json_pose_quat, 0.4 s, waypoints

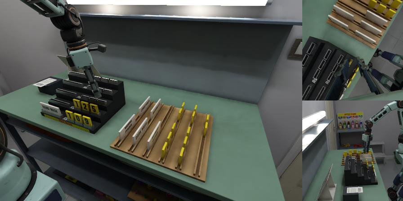R 430 40 193, 10 -13 -99, -72 -70 1, 30. Base. Camera -7 -391 505, 78 32 -53, 39 -92 1
{"arm": {"position": [0.430, 0.040, 0.193], "rotation": [0.039, 0.919, -0.387, 0.073], "gripper": 0.030}, "base": [0.000, 0.000, 0.000]}

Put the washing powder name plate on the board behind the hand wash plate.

{"arm": {"position": [0.428, -0.048, 0.174], "rotation": [0.021, 0.983, -0.164, 0.079]}}
